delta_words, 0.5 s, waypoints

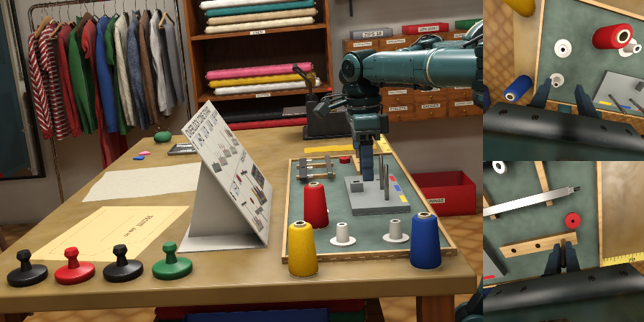R 308 407 1735, 1 100 0, 9 0 100, 10. L 219 324 1140, 0 100 0, 10 0 100, 46. Base. Camera 476, -2 24 97, 100 10 0

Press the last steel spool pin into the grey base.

R up 20 near 1 tipaway 0 close 10 L right 0 B500500500
